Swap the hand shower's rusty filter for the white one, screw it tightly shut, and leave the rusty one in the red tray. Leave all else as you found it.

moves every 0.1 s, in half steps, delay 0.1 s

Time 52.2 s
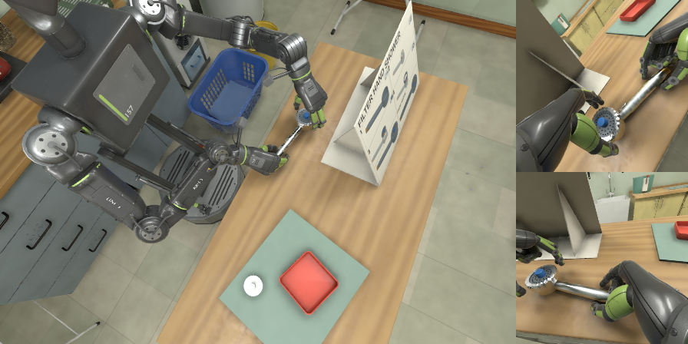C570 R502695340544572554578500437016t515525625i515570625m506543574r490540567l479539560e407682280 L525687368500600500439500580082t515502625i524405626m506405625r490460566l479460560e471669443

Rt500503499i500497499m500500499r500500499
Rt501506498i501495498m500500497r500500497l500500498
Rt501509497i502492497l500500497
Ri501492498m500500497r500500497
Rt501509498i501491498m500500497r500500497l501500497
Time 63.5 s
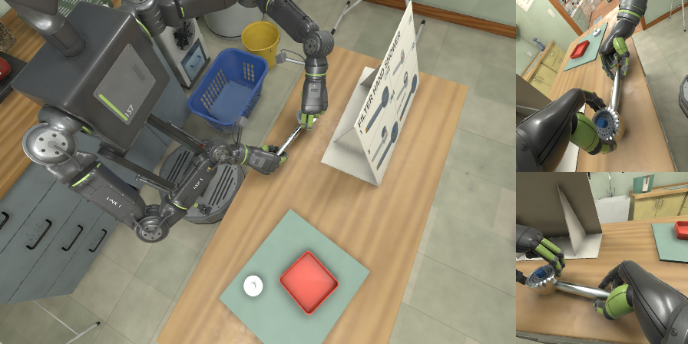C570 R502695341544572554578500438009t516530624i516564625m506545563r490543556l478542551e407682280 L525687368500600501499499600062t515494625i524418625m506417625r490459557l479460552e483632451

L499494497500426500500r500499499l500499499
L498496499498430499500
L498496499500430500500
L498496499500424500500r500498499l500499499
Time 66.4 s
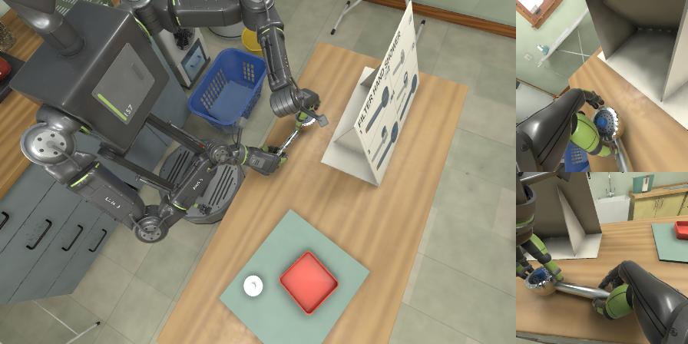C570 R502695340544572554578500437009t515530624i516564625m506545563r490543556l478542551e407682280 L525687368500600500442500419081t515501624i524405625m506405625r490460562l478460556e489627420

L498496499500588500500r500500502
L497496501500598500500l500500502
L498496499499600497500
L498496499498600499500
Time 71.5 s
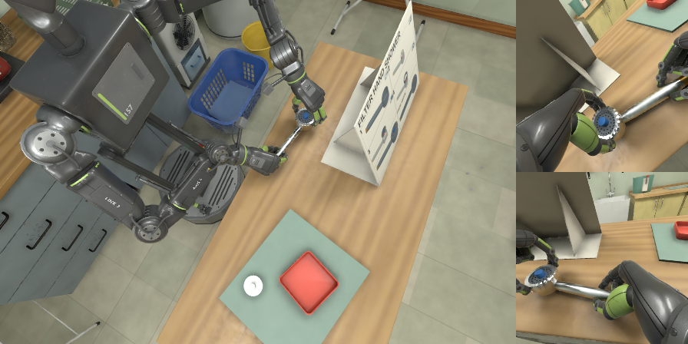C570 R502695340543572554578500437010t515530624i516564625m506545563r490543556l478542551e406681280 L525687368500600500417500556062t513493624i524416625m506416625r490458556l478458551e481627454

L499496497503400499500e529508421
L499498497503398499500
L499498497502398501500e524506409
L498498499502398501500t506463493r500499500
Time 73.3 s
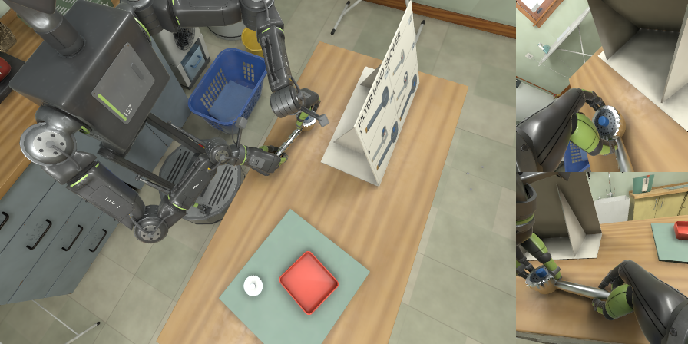C570 R502695340544572554578500437010t516529624i516564625m506545563r490543556l478542551e407681280 L525687368500600500443500418072t516498624i524411626m506411625r490457556l478459551e489627419

Lt499500500i499499500m500499500r500503505l501501504
L497496501500508500500t500498500r500502506l501502504e501486504
L498496499500532500500l500500504e501472517
L500496500500558500500t500499500i500501500r500499503l500500504
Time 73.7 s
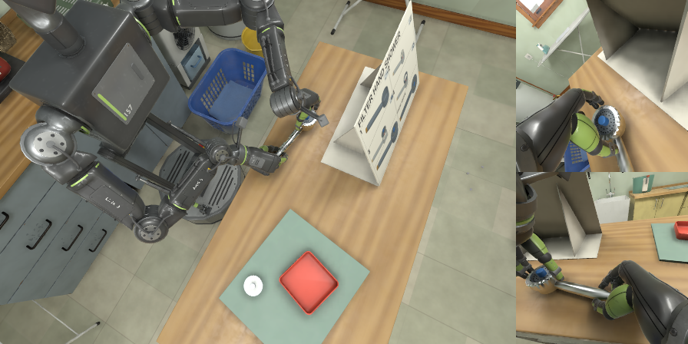C570 R502695340544572554578500437010t516529624i516564625m506545563r490543556l478542551e407682280 L525687368500600500441500419081t515501624i524405626m506406625r490460562l479461556e489626420

L500496500500582500500r500500502l500500502
L497498501501596498500
L497496501501600498500
L496496499500602500500
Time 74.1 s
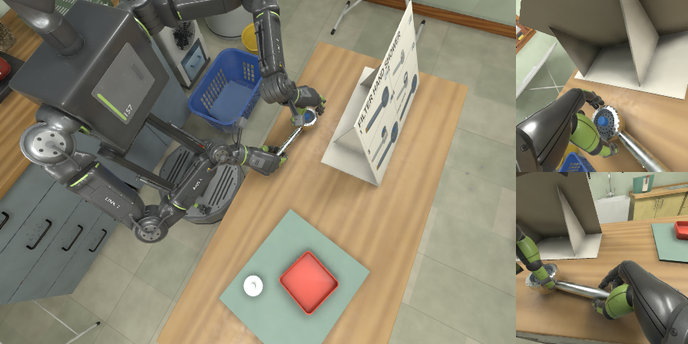C570 R502695340544572554578500437010t516529624i516564625m506545563r490543556l478542551e407681280 L525687368500600501406500465080t515500624i524406626m506406625r490460566l479461559e488623433

Rt501510498e502500501 L497496497498602499500e475492580
L498496499498598499500
L498496499498588499500
L498496499498580499500
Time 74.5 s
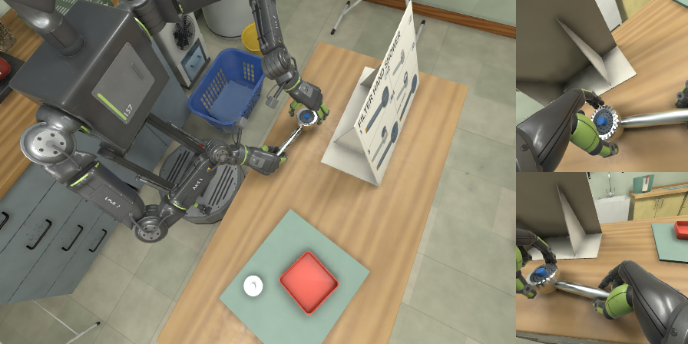C570 R502695340543572554578500437010t516530624i516564625m506545563r490543556l478542551e407681280 L525687368500600501408499540079t515500624i524406626m506406625r490460566l479461559e483621450

L498496499498574499500
L500496500498568499500
L500496500498564499500
L501496498500566500500
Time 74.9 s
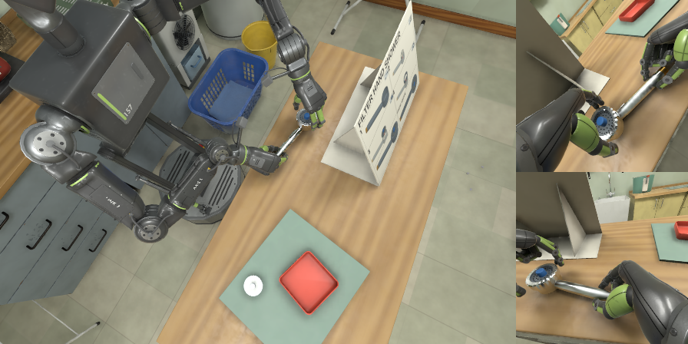C570 R502695340543572554578500437010t516530624i516564625m506545563r490543556l478542551e407681280 L525687368500600501444499583079t515500624i524406626m506406625r490460566l479461559e481621455

L499496497501568498500e508540481
L496496499501570498500e511554472
L495500503500580500500
L496500501500594500500
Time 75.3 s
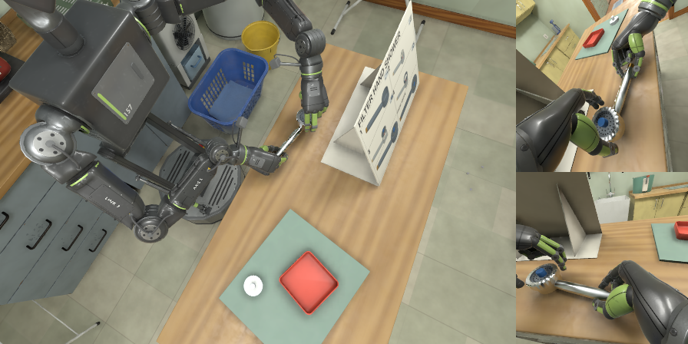C570 R502695340543572554578500437010t516530624i516564625m506545563r490543556l478542551e407681280 L525687368500600501493499600079t515500624i524406626m506406625r490460566l479461559e482629452

L498498499501598498500
L496498499501600498500
L496498499502590501500
L496496499502572501500e513486404
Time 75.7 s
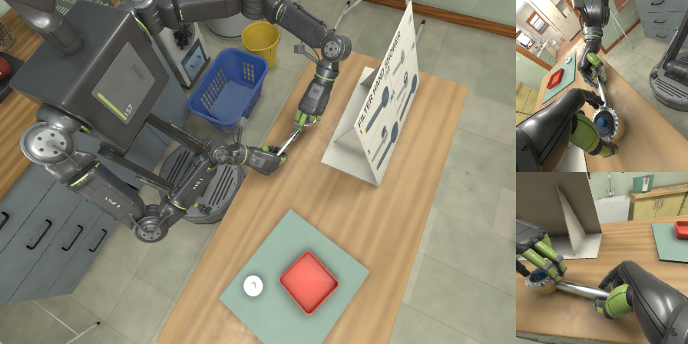C570 R503695340543572554578500437010t516530624i516564625m506545563r490543556l478542551e407681280 L525687368500600500561500579079t515500624i524406626m506406625r490460566l479461559e487634434

L497496501503544499500
L497496501
L497498501501504498500
L497498501
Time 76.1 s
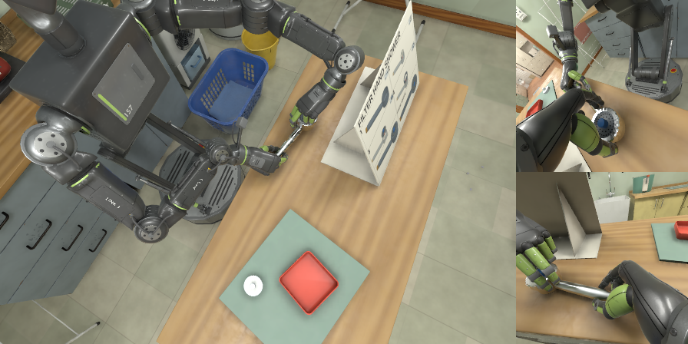C570 R502695340543572554578500437010t516530624i516564625m506545563r490543556l478542551e407682280 L525687368499600500585501552079t515500624i524406626m506406625r490460566l479461559e489632421

Lt500497500i500502500m500502500
Lt500495500i500504500m500505500
Lt500495500i500504500m500505500
Lt500495500i500504500m500505500
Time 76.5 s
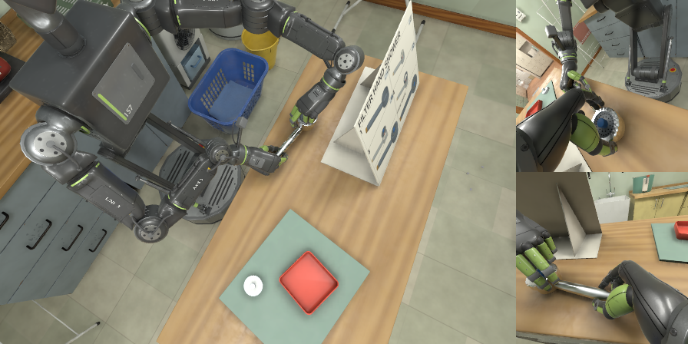C570 R502695340543572554578500437010t516530624i516564625m506545563r490543556l478542551e407682280 L525687368500600500585500552073t515497624i523409626m506409625r490460566l479461559e489632421

Lt499500500i500504500m500505500
Li500504500m500505500
Li500504500m500505500
Li500504500m500501500
Li500505500
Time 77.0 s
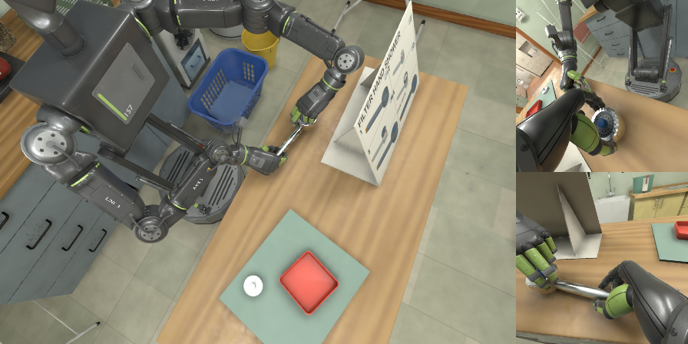C570 R502695340544572554578500437010t516530624i516564625m506545563r490543556l478542551e407682280 L525687368500600500585500552067t515497624i523415626m506416625r490460566l479461559e489632421

Li500505500m500499500
Lt500496500i500501500m500502500
Lt501481500i500507500m500509499r500500498l500499499
Lt502468497i499514498m500515497r500500497l501500497
Lt502462494i499518497m499518495l501499497
Lr500500497
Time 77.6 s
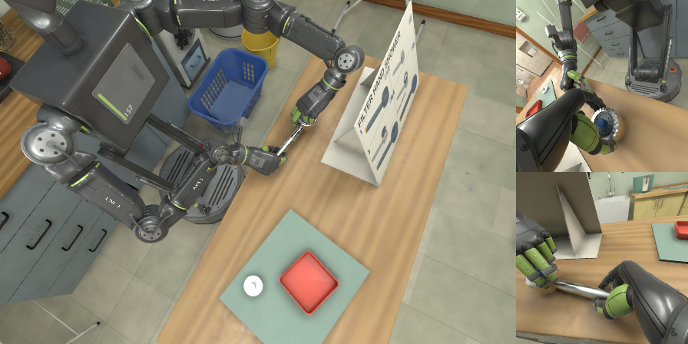C570 R502695340543572554578500437010t516530624i516564625m506545563r490543556l478542551e407682280 L525687368500600500585500552062t515494625i524418625m506417625r490460564l479461557e489632421

L496496499500482500500t502462493i498519497m500519495r500500497l500500498
L496496499500456500500m500519496l500500498
L498496499500430500500r500500497l500500498e490500581
L497496501500410500500
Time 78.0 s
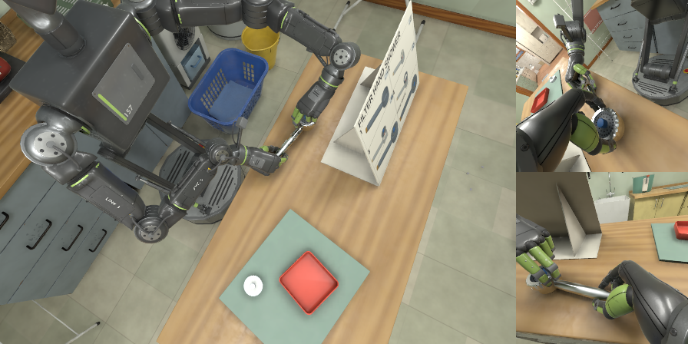C570 R502695340543572554578500437010t516530624i516564625m506545563r490543556l478542551e407682280 L525687368500600501572499570061t515494625i524418625m506417625r491460561l479460555e489633427

L497496501500400500500r500499497l500499498
L498496499498398499500e472484590
L498496499498408499500
L498494499498422499500r499499499l500499499e481472547
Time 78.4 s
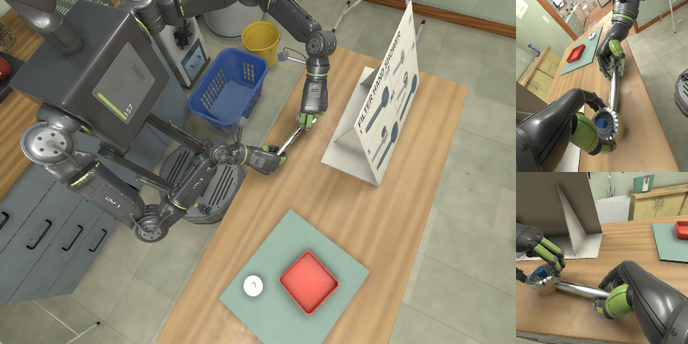C570 R503695341543572554578500438010t516530624i516564625m506545563r490543556l478542551e407681280 L525687368500600501506499600061t515494625i524418625m506417625r491459557l479459552e484631448

L499496497498428499500
L499496497498430499500
L498496499500434500500t504463493r500499499l500500499e498472508
L496496501500434500500e501470498
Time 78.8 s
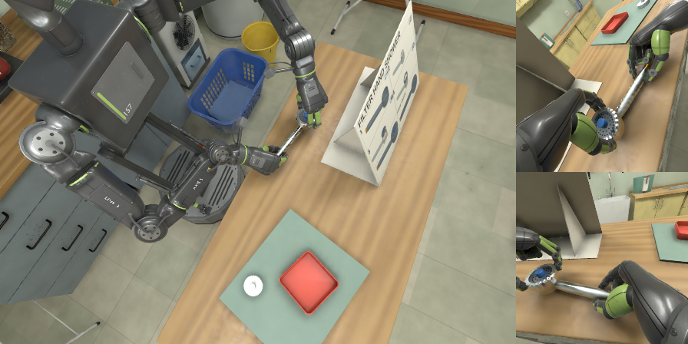C570 R503695340543572554578500438010t516530624i516564625m506545563r490543556l478542551e406681280 L525687368500600500453500588061t515494625i524418625m506417625r490458557l478458552e481625455

L496496501500430500500
L498496499500426500500
L501496498500420500500
L501496498499410502500
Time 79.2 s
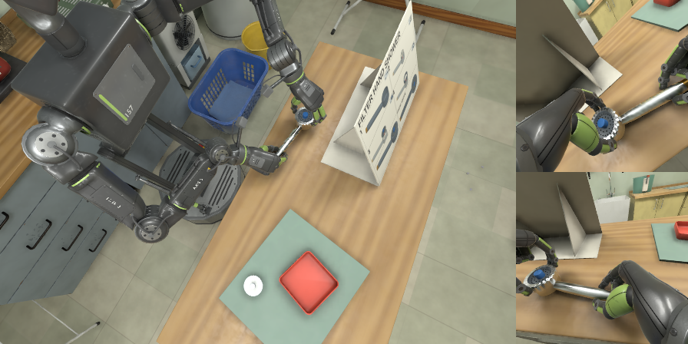C570 R502695340543572554578500438009t515530624i516564625m506545563r490543556l478542551e407682280 L525687368500600501418500558061t516494624i524418625m506417625r490458556l478459551e482622453

L498496499499402502500e528502431
L496496499500398500500
L496498499500398500500e524506409
L496500499502398501500t501462493r500499500
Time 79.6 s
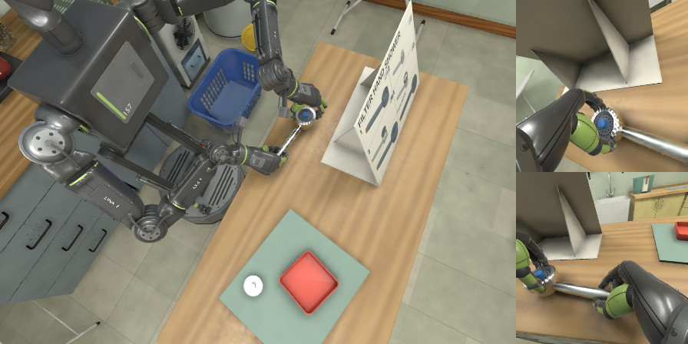C570 R503695340543572554578500438009t515530624i516564625m506545563r490543556l478542551e406681280 L525687368500600500402500480061t516494624i524418625m506417625r490458556l478459551e487623440

L496496499501402503500
L494498500501416503500e507510425
L494500500501438503500e503490442
L494498498499468502500
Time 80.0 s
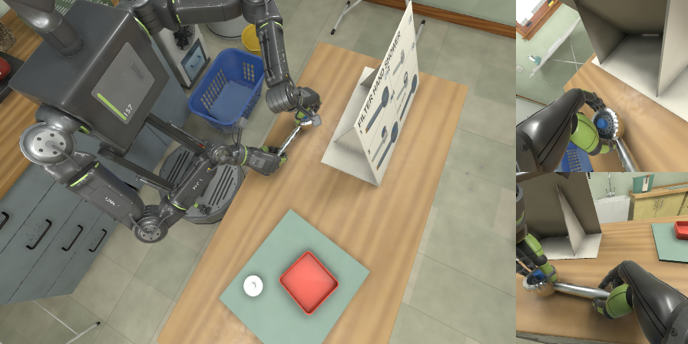C570 R502695340543572554578500437009t515530624i516564625m506545563r490543556l478542551e406681280 L525686368501600501436501423061t514494624i524418625m506417625r490457556l478459551e489625423

hold
L496498499499498502500
hold
hold
